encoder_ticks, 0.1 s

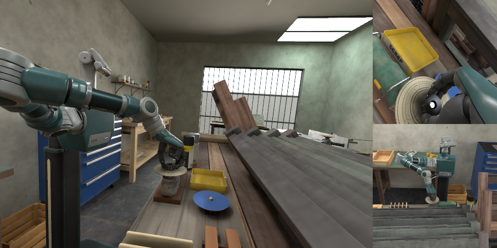R joints 124 50 -118 118 -95 49 -140, 511 -80 134, 0 -1 -100, 85 53 0, 31, tips 17 23 125, 25 69 126, 7 69 126, -11 43 56, -22 42 50. Torso joints 572. Base. Camera 712 -644 354, -26 96 -11, 96 27 7
3456,2612,708,3391,963,2607,457,31,17,23,125,25,69,126,7,69,126,-11,43,56,-22,42,50,572,0,0,2048

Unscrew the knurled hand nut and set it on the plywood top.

3430,2602,748,3418,866,2694,659,32,16,22,125,24,70,125,7,70,126,-11,43,56,-22,42,50,573,0,0,2048
